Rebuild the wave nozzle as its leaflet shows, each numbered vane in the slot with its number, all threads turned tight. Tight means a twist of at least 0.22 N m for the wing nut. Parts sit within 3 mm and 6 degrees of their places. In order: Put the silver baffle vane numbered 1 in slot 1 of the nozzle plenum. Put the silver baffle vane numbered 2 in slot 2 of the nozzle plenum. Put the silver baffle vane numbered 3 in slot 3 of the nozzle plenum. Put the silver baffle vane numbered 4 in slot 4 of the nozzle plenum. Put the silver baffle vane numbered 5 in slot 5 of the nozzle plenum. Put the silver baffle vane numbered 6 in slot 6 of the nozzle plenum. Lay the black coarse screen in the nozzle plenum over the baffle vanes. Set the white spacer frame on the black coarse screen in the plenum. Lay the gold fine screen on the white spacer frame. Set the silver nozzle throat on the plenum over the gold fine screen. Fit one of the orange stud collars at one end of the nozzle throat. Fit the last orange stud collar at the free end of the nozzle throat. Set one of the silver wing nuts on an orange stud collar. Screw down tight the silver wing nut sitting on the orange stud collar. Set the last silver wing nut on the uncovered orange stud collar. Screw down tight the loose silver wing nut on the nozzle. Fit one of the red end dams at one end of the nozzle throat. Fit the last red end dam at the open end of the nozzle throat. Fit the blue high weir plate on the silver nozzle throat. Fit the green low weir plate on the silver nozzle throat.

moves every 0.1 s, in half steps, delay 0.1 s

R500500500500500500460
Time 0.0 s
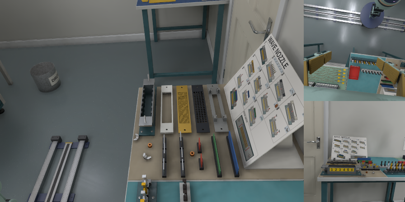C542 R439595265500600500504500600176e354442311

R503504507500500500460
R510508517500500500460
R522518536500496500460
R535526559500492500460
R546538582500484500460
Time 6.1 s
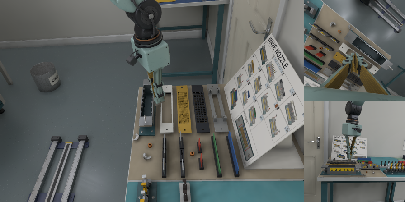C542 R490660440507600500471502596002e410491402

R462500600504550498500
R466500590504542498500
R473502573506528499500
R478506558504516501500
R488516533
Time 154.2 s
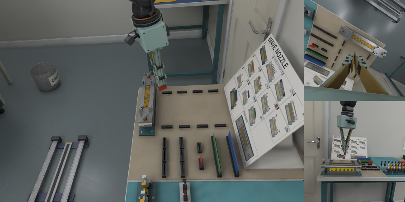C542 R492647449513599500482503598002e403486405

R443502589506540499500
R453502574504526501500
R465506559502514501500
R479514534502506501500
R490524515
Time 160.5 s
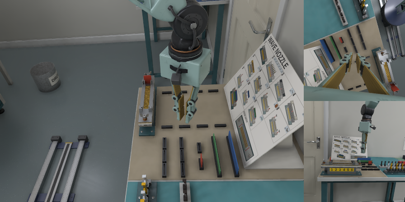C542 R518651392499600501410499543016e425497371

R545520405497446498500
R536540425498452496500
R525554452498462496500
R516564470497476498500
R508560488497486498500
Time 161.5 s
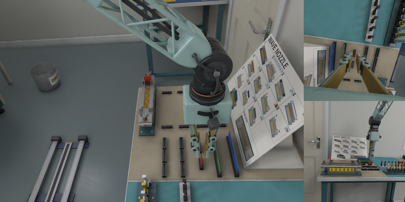C542 R526669374500600500400500504016e435510362

R500504500
hold
hold
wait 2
R500508500
R500518500
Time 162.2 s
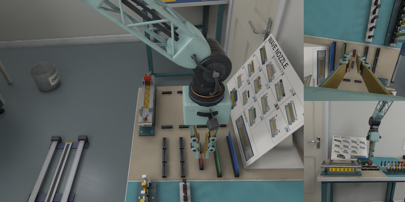C542 R526670374500600500400500504016e436511362

R499528502
R501532503
R501526503
R500518500501500498484
hold
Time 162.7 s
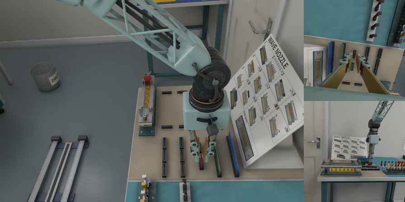C542 R527676374500600500400500504016e438515362

R500502500
hold
R500498500
R500486500
R500468500500502500500
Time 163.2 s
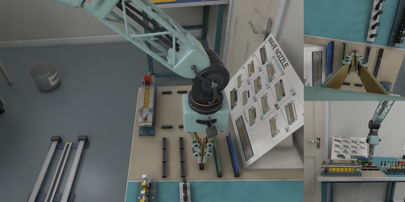C542 R526676374501600500400501504002e437514362

R500436500500510500500
R498408503502522501500
R487388513504546498500
R474392528505568496500
R453418548505576496500
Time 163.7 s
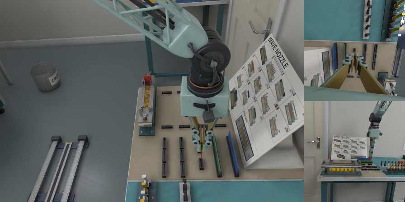C542 R525656376503600502404502528002e428498362

R437448566504574498500
R426480578504570498500
R419492585506568499500
R418500587506564499500
R418500582506562499500
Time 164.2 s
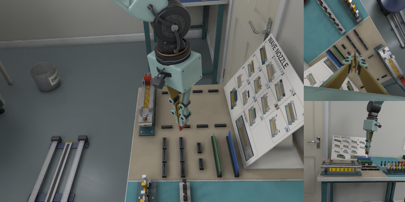C542 R505647397510599502445504583002e413483373

R422498580506560499500
R424500577506558499500
R429500573506554499500
R432500570506548499500
R440500561504538501500
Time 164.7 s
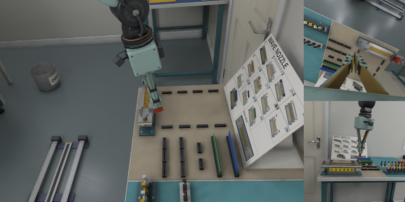C542 R487647416514599500492501600002e401475386

R450502553503526502500
R464512539502514501500
R481522521502506501500
R493524507
R500518500
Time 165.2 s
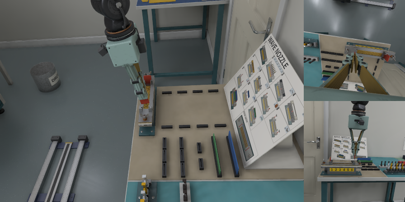C542 R479650425515599499505501600002e399475393

R500508500
R500504500
hold
hold
hold
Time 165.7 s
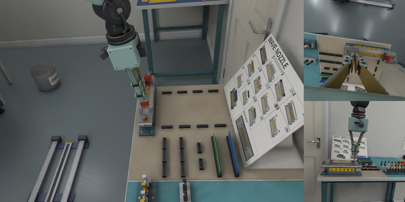C542 R479652425514599499505500600002e400476393

R500502500
R500506500
R500508500
R500506500
R500504500
hold
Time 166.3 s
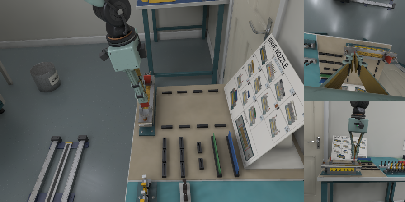C542 R479653425514599499505500600002e400477393

R501502498
hold
R499502497
hold
R498500499501500503500
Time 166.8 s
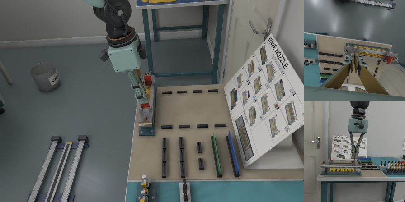C542 R479653424514599500504500600002e401477393

R500500500500500507500
R502502501499498512500
R506504502501498517500
R507506500502500516500
R504504501
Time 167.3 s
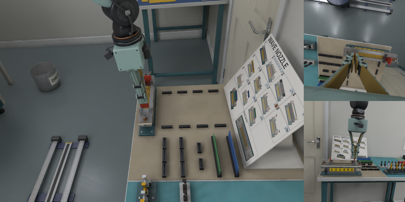C542 R480654425504600499504501600002e405481392

R502502501502502504500
R502502501501502503500
R503504499
R502506501
R502506501500498500500
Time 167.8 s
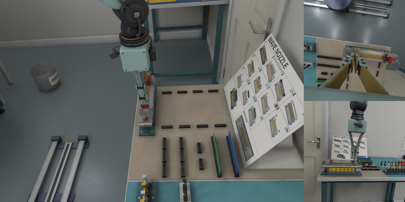C542 R480655425501600500505500600002e407483392

R502510501
R500510500
R500512500
R500510500
R502506501
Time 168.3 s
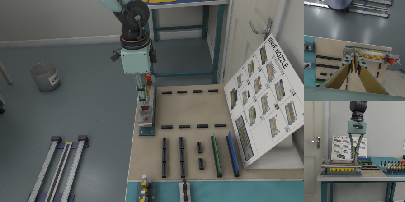C542 R480657425501600500504500600002e408484393

R502504501
hold
R500502500
hold
R500500500500500500510
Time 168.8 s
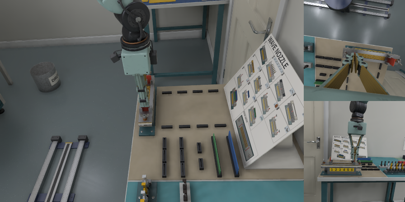C542 R480658425500600500504500600002e408485393

R500500500500500500503
hold
R500494500
R500482500
R508470496500498500508
